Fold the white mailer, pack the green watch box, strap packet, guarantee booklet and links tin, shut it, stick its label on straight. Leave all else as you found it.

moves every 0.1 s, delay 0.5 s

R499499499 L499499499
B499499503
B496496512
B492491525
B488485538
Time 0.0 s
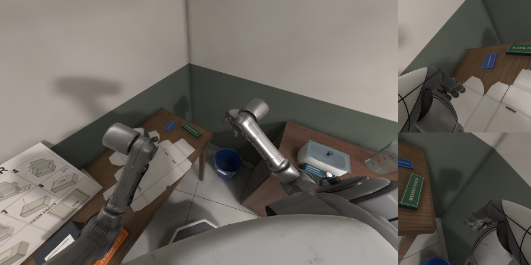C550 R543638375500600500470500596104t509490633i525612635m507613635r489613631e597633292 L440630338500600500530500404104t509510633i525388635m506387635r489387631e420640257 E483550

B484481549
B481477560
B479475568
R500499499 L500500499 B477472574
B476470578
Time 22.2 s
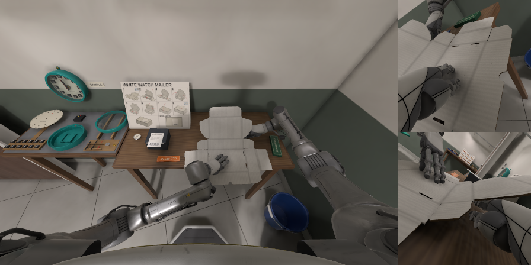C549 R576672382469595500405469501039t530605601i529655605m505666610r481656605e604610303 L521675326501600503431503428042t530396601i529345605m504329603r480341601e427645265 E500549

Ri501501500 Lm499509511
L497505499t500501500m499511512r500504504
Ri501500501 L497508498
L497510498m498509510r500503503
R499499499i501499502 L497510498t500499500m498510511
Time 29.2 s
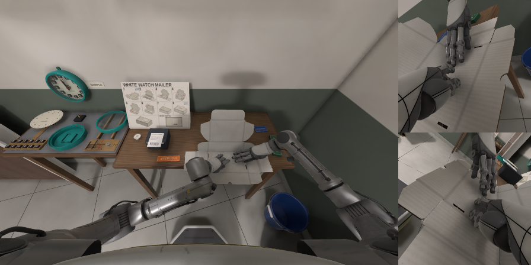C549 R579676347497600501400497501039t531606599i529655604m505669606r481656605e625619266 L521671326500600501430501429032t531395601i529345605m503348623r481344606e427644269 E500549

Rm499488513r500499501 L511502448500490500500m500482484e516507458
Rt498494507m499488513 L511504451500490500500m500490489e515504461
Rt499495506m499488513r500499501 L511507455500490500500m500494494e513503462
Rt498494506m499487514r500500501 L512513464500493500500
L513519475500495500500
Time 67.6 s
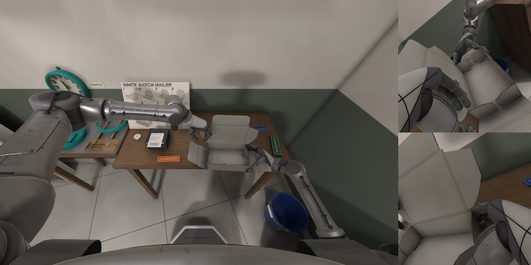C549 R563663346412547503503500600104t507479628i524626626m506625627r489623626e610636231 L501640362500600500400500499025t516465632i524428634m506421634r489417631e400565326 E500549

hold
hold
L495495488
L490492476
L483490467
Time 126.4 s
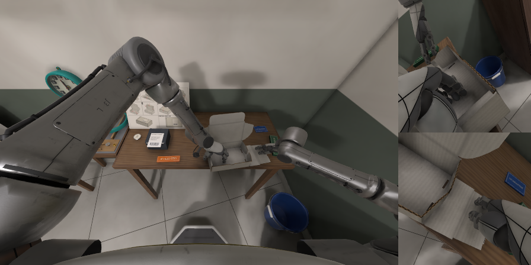C549 R590663337502592460497540592040t530605601i529655604m505666609r481657605e643595263 L522667345497600501400497500090t510502634i525396635m506395635r489396632e463537335 E500549

Rm500497504 L496506498
L496503497
R499501499 L496500497
R499501498 L496498498
R500501496 L497496498m500508500
R500500493 Lm500504500
R501500490 Lm500497499
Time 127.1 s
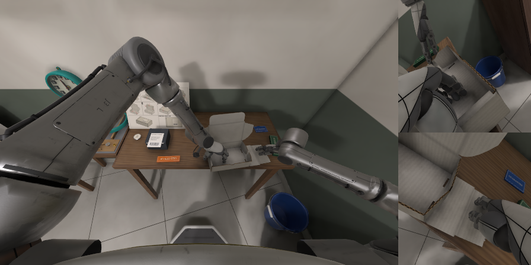C549 R590663336501592460498540592040t530605601i529655604m505666610r481657605e643595262 L522667345497600501400497500090t510502634i525396635m506396636r489396632e463537335 E500549

R501500487 L499499499m500493499
R502501486
R502501485m499496504 Lm500496499
R502500485
R501500486
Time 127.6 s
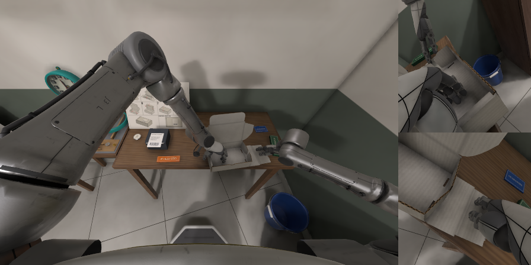C549 R590663334501592461498539592040t530605601i529655604m505666610r481657605e644595260 L521666344494600500400494500086t510502634i525396635m506404637r489396632e465534333 E500549

R501501488
R501501491m500497503
R500501494
hold
Rm500497504
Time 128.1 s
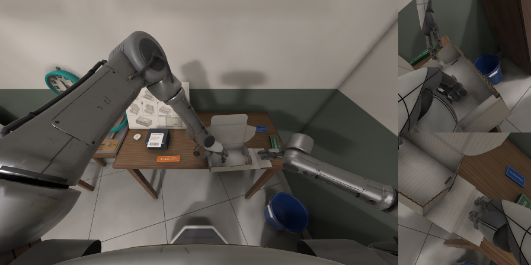C549 R591663328501592461498539592039t530605601i529655604m504665611r481657605e646593255 L521666344493600500400493500090t510502634i525396635m506396635r489396632e465534333 E500549

hold
hold
hold
hold
hold
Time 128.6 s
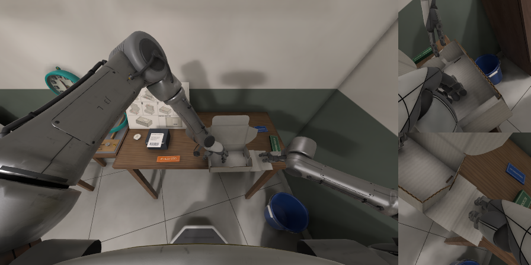C549 R591663326501592461498539592039t530605601i529655604m504666610r481657605e647592253 L521666344493600500400493500090t510502634i525396635m506396635r489396632e465534333 E500549

L498500499
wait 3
Rm501497503 L502500498
L505501497500499500500
L505503497
R500500498 L504504497500499500500
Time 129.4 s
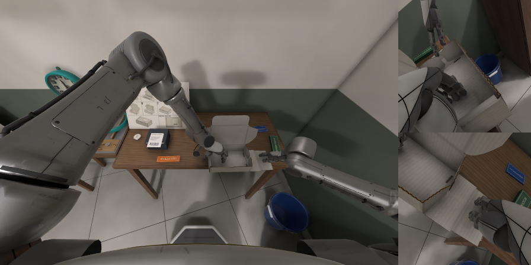C549 R591663326501592461498539592040t530605601i529655604m504666610r481657605e647592253 L520666344493600500400493500090t510502634i525396635m506396635r489396632e465535334 E500549

R499498498 L501505498500499500500
R499497497 L500507498
R500494494500498500500m500497503 L499507498t500499500m500496501
R502493488503495501500 L499507498
R505495476507492501500m500501499 Li500500501m500495502
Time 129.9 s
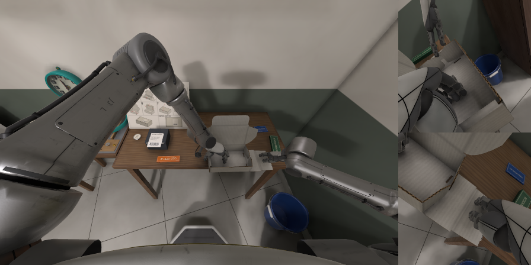C549 R591663326501592461499539592040t530605601i529655604m505666610r481657605e647592253 L523667344494600500400494498089t510502634i525396635m506399635r489396632e467535333 E500549

R507499465510489502500m500503497 L499507498t500499500m500494502
R509505456512485502500 Lm500493502
R510511452513483503500 Lt500499500m500492502
R510517455513484503500 Lt500499500m501491502
R509521461511486503500 Lt500499500
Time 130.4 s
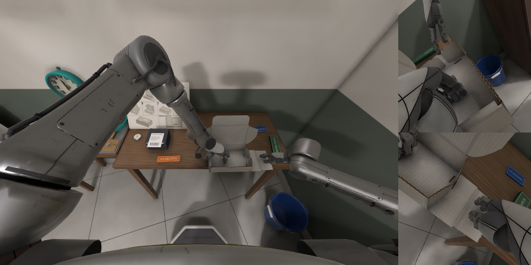C549 R593661321503594465492535593038t530605601i529655604m505663613r481657605e650587247 L523667344496600500400496498088t510502634i525396635m506400634r489396632e467536334 E500549

R507524473508490502500 Lm501490502
R504525485505494502500 Li499499499m501489501
R501522499
R500517509 Lm500488501
R499509516 Lm500487502
